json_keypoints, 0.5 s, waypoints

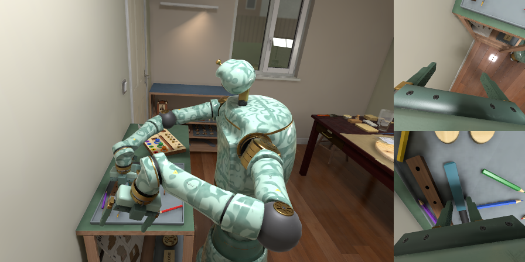R 556 5 32, 1 0 -100, -99 11 -1, 32. L 486 372 220, 42 -9 -90, -90 -16 -41, 105. Base. Camera 367 873 735, -11 -90 -41, -99 10 6
{"right": {"points": [554.7, 5.7, 151.9, 581.6, 2.4, 32.1, 529.4, 7.9, 31.7]}, "left": {"points": [435.1, 382.6, 328.5, 429.5, 362.1, 194.8, 542.2, 382.1, 245.7]}, "base": [0.0, 0.0, 0.000]}

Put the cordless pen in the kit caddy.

{"right": {"points": [553.7, 4.4, 149.2, 573.0, 2.8, 29.4, 536.8, 6.6, 29.1]}, "left": {"points": [435.0, 382.6, 328.5, 429.4, 362.1, 194.8, 542.1, 382.1, 245.7]}, "base": [0.0, -0.1, 0.000]}
